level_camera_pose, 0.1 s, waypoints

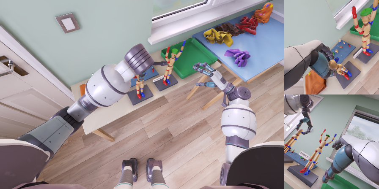R 357 610 465, -66 50 56, -38 -87 33, 119, tips 21 -14 152, 30 130 154, 6 130 154. L -13 532 419, -1 100 -2, 20 -2 -98, 41, tips 21 -27 153, 34 -88 154, 9 -89 155. Base. Camera 1506, 0 88 47, 100 0 0
R589653366434550556462413533119t500500500i500500500m500500500 L497633355499600498520498402041t500500500i500500500m500500500 B500500500

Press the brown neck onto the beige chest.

R589653366434550556462414533119 L497625355499600498519498402040i500501500
